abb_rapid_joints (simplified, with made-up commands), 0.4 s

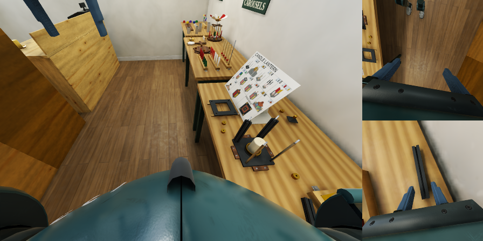R joints 123 124 -125 46 -68 63 -77, 100 -783 47, 50 -5 -87, -10 -100 0, 43. L joints 147 34 -128 77 -47 101 -148, 462 251 492, 0 0 -100, 0 100 0, 110. Torso joints 500. Base. Head 0 49. Camera 108 0 565, 66 0 -75, 0 -100 0
T_ROB_R: MoveAbsJ [123.5,124.0,-125.3,45.7,-68.1,63.1,-77.3], v10, fine, tool0;
T_ROB_R: g_MoveTo 42.8;
T_ROB_L: MoveAbsJ [146.7,34.4,-127.5,77.3,-47.4,101.0,-148.4], v10, fine, tool0;
T_ROB_L: g_MoveTo 110.0;
Set_torso [500.1];
Set_base [0.0,0.0,0.0];
Set_head [0.1,48.6];

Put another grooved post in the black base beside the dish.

T_ROB_R: MoveAbsJ [129.9,123.5,-131.0,40.4,-68.0,62.0,-80.8], v80, fine, tool0;
Set_base [0.2,0.0,0.0];
